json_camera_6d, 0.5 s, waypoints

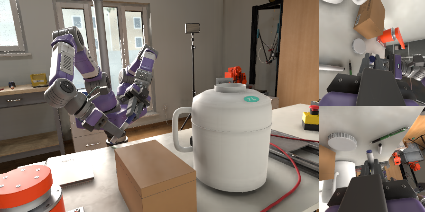R -145 92 726, 67 58 45, -44 -18 88, 16. L -94 32 741, -11 69 -72, -68 -58 -45, 17. Camera 1134, -5 -97 -22
{"right": {"position": [-0.145, 0.092, 0.726], "rotation": [-0.596, 0.792, -0.134, -0.437, -0.180, 0.881], "gripper": 0.016}, "left": {"position": [-0.094, 0.032, 0.741], "rotation": [0.728, -0.436, -0.529, -0.677, -0.581, -0.452], "gripper": 0.017}}

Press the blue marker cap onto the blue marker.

{"right": {"position": [-0.146, 0.092, 0.726], "rotation": [-0.599, 0.789, -0.137, -0.438, -0.179, 0.881], "gripper": 0.007}, "left": {"position": [-0.094, 0.031, 0.741], "rotation": [0.726, -0.439, -0.530, -0.680, -0.575, -0.455], "gripper": 0.052}}
